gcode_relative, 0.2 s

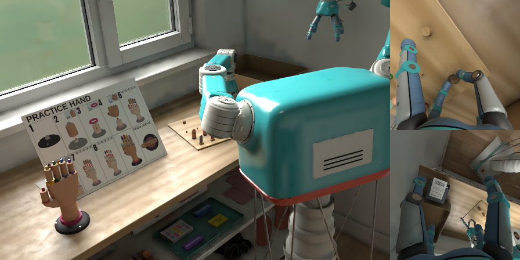R 438 -324 328, 0 0 -100, 0 100 0, 126, tips 0 -73 123, 72 0 123, 0 72 123, -72 0 123. L 601 18 33, 0 0 -100, 97 24 0, 18, tips 0 13 123, 87 0 116, 0 -19 124, -88 0 116. Base. Camera -936 692 797, 84 -28 -46, -35 -93 -7

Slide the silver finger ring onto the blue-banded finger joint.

T2 G91 G1 X-0.5 Y-0.2 Z8.1 A0.0 B0.0 C0.0 S3.7
